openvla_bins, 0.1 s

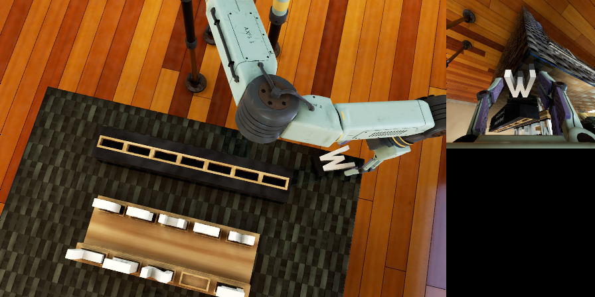R 315 18 1010, -45 33 83, 26 94 -23, 66. Base. Camera 1745, 1 -24 -97

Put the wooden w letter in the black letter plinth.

128 128 128 128 128 128 63 128 128 128
